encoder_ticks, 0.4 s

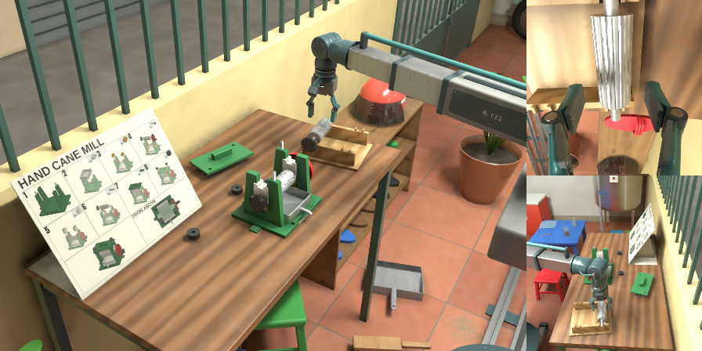R joints 14 91 131 134 0 -91 -112, 754 -175 113, 0 0 -100, 99 14 0, 63. Torso joints 637. Camera 77 1194 883, 46 -70 -55, -84 -55 0
2207,3084,131,134,2050,1012,771,63,637

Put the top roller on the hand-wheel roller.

2188,3042,127,130,2050,1054,791,63,637
